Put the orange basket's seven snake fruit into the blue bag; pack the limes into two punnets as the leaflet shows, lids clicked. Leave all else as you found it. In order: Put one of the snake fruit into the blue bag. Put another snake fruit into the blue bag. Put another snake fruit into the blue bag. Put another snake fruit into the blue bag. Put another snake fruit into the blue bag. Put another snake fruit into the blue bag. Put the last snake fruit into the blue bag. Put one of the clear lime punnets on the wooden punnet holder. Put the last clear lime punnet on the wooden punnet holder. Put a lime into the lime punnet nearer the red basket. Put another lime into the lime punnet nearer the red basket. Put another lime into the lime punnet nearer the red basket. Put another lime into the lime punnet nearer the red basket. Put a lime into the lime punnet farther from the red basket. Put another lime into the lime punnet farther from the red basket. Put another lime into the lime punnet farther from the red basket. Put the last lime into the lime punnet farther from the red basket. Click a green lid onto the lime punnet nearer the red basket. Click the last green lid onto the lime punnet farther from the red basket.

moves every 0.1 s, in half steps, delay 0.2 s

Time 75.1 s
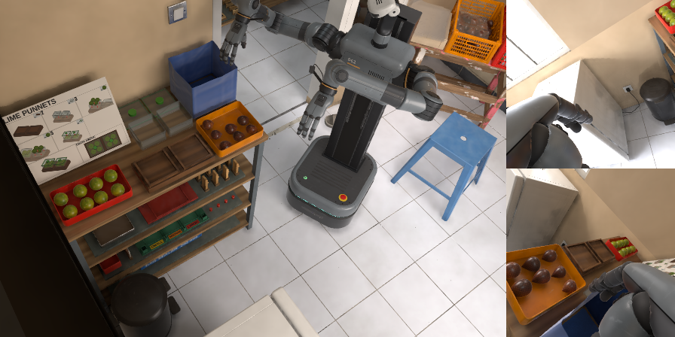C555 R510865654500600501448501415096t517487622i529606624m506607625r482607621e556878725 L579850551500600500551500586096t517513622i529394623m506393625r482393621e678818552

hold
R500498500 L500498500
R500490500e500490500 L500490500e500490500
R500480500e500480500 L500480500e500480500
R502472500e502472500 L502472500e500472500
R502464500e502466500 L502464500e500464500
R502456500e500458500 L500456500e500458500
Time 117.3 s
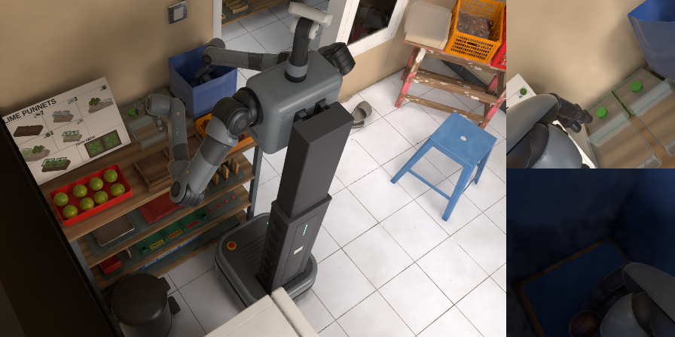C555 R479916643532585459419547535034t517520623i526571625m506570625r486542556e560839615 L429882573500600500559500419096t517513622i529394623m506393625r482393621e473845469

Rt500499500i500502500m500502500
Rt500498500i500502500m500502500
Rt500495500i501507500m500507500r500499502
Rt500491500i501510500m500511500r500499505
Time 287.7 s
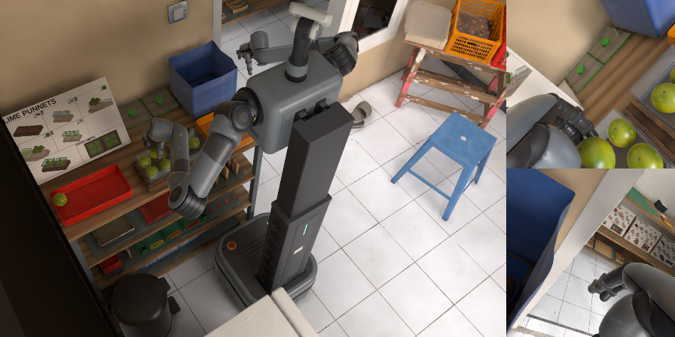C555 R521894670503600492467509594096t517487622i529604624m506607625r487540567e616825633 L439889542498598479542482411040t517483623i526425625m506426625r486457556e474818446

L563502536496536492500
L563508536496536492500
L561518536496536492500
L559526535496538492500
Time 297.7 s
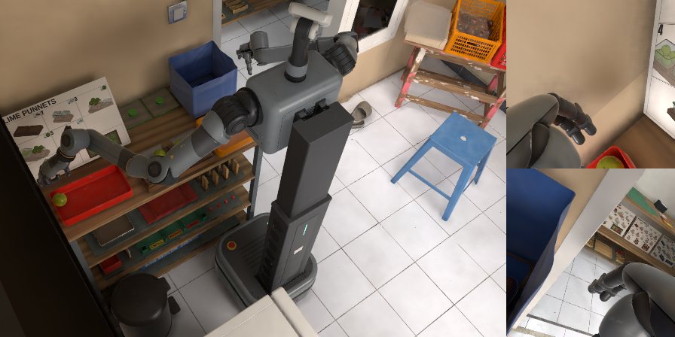C555 R521894670503600492467509594096t517487622i529604624m506607625r487540567e616825633 L348895507500600500587500550059t517491624i527415624m506415624r487459567e453837483

hold
hold
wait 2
L502510496502504496500
L504522492506508490500
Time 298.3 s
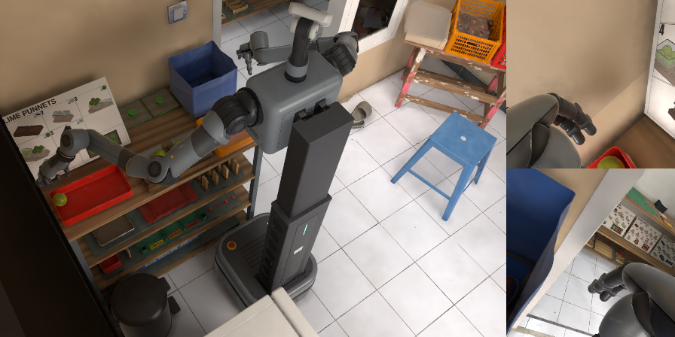C555 R521894670503600492467509594096t517487622i529604624m506607625r487540567e616825633 L348895507500600500587500550059t517491624i527415624m506415624r487459567e453836483

L506536486508512484500
L508546484509514480500
L508550486510512482500
L506550488508510486500
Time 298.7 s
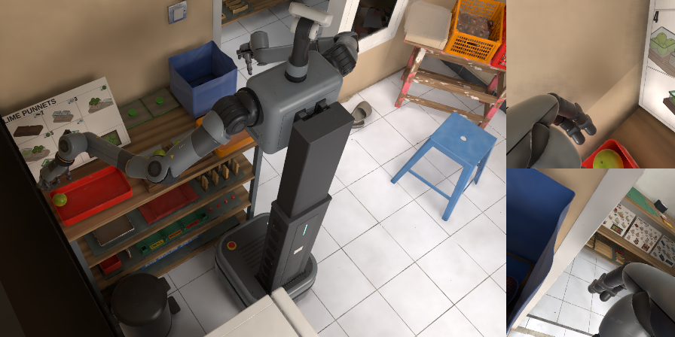C555 R521894670503600492467509594096t517487622i529604624m506607625r487540567e616825633 L350901505510599504589489544059t517491624i527415624m506415624r487459567e452836484

L504540494504506492500
L504528498
L512514500
L524506499
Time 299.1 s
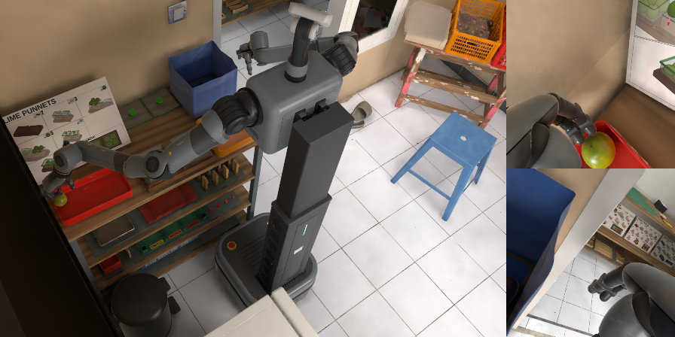C555 R521894670503600492467509594096t517487622i529604624m506607625r487540567e616825633 L351910503519598508590479537059t517491624i527415624m506415624r487459567e450836489

L528498495m500500501
L528496495
L530498497
L530502497
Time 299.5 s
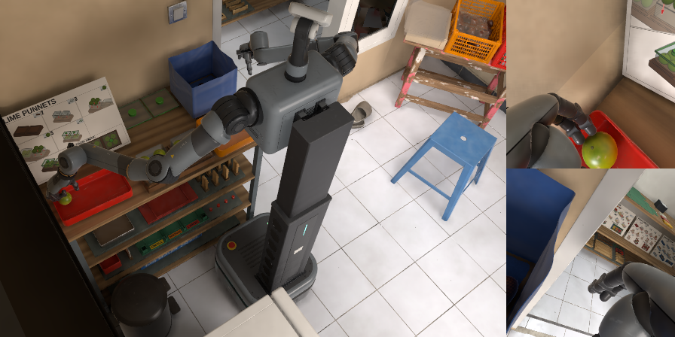C555 R521894670503600492467509594096t517487622i529604624m506607625r487540567e616825633 L356911503519598508590480538060t517491624i527415624m506415625r487459567e455838482

L528506497
L526504497i500501501e515500476
L516488498
L506474496500504502500
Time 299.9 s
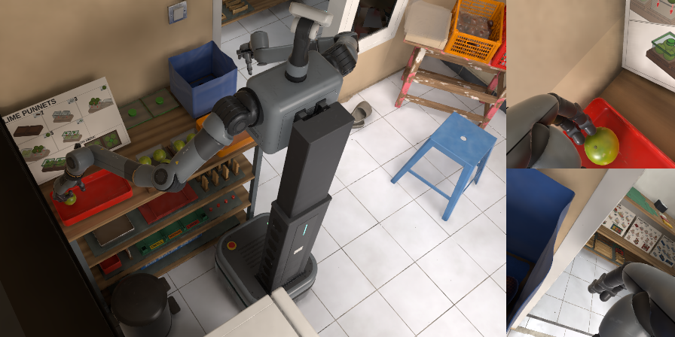C555 R521894670503600492467509594096t517487622i529604624m506607625r487540567e616825633 L362911502518598508591480538060t517491624i527414624m506415625r487459567e459839476

L496476496500512510500
L496486492500520516500
L496492490499524522500
L496496490499526524500
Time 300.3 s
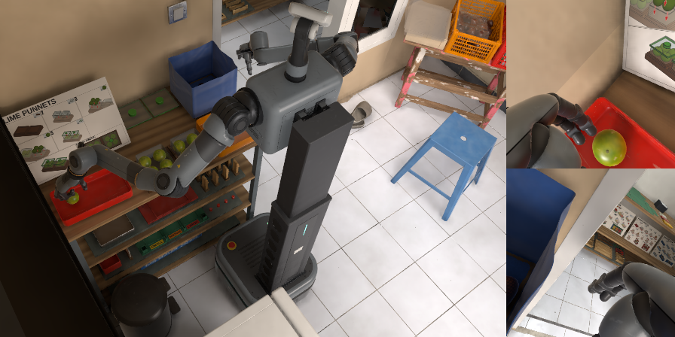C555 R521894670503600492467509594096t517487622i529604624m506607625r487540567e616825633 L362907501514599507594485532059t517491624i527415625m506415625r487459567e462838471

L494500490499526524500
L494500490499526524500
L496500488501526522500
L496498488501526522500
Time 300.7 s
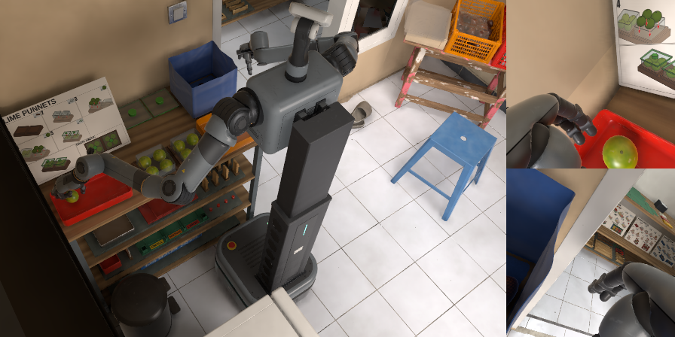C555 R521894670503600492467509594096t517487622i529604624m506607625r487540567e616825633 L361906499497600504599503513059t517491624i527415625m506415625r487459567e468838465

L494498488499526524500
L494498488499524524500
L496498490501524524500
L496500492501524522500
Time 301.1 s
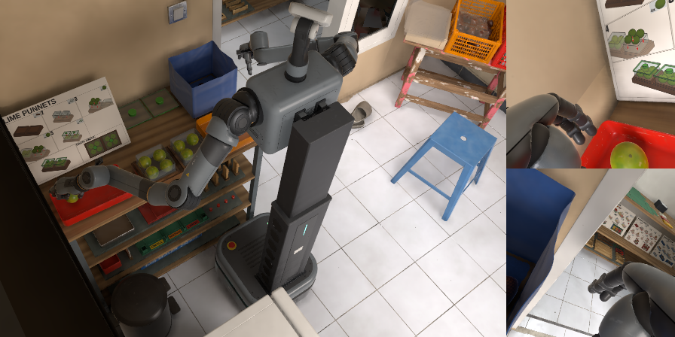C555 R521894670503600492467509594096t517487622i529604624m506607625r487540567e616825633 L359906497481598505598520492059t517491624i527415625m506415625r487459567e473839461

L496500492498518516500
L498500494500510510500
L500500496500506506500
L500500500500502502500
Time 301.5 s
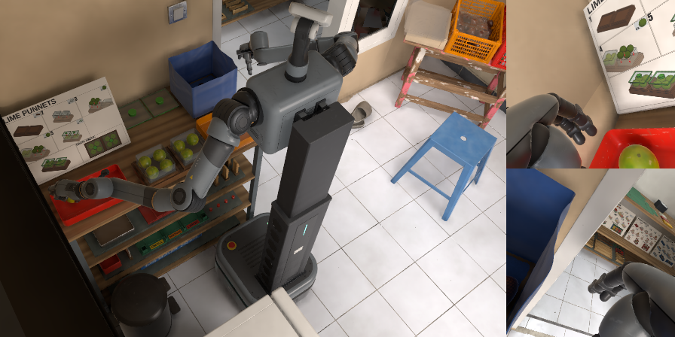C555 R521894670503600492467509594096t517487622i529604624m506607625r487540567e616825633 L357905495468594508592533477059t517491624i527415625m506415625r487459567e475840460

hold
hold
hold
hold
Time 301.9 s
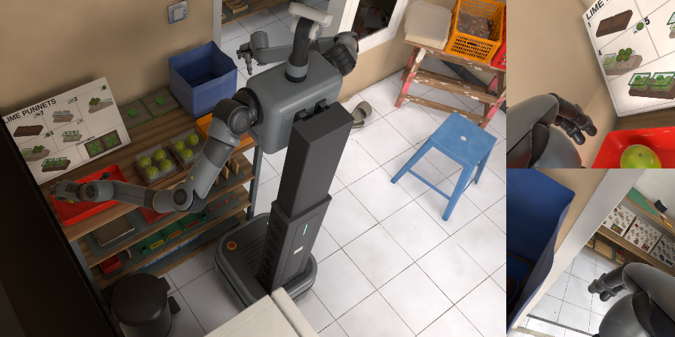C555 R521894670503600492467509594096t517487622i529604624m506607625r487540567e616825633 L357905495467594509591534476059t517491624i527415625m506415625r487459567e475840461

hold
L500500502500494496500
L498502506500488492500
L496504514500482488500
L496508518500476484500
L497508520499474480500
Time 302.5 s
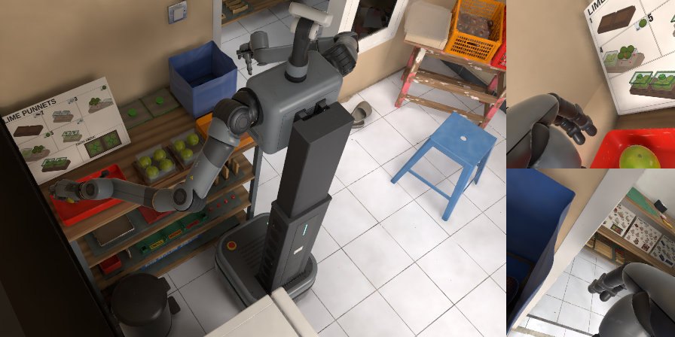C555 R521894670503600492467509594096t517487622i529604624m506607625r487540567e616825633 L357906496470595507593530482059t517491624i527415625m506415625r487459567e474841462

L496508518499472478500
L494506518499472480500e471502531
L494508518499472480500e469502535
L494508518499470480500e467504541
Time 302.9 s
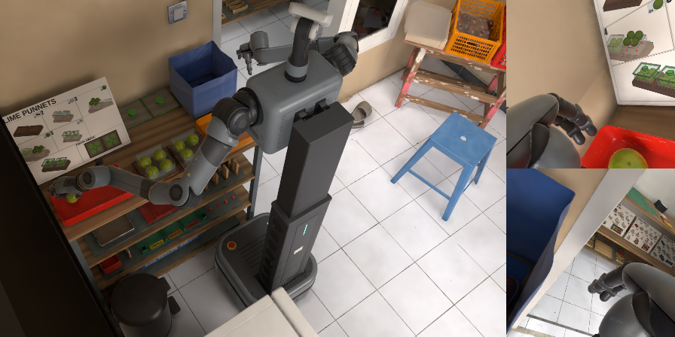C555 R521894670503600492467509594096t517487622i529604624m506607625r487540567e616825633 L357908500484599503599516502059t517491624i527415625m506415625r487459567e469843469

L496512518497472480500
L498528514498482486500
L498546508500490492500
L500546504
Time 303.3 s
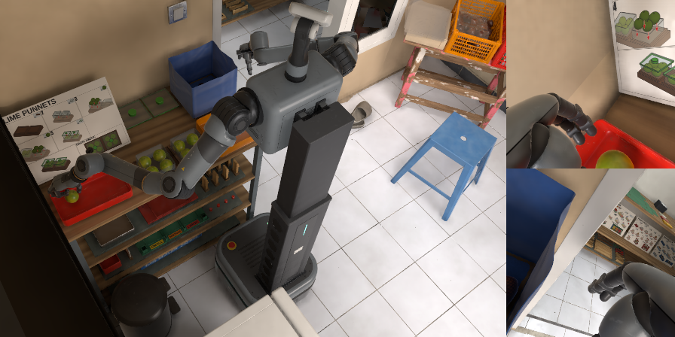C555 R521894670503600492467509594096t517487622i529604624m506607625r487540567e616825633 L356910504498600500597502522059t517491624i527415625m506415625r487459567e463844478

L500536502
L500520498
hold
hold
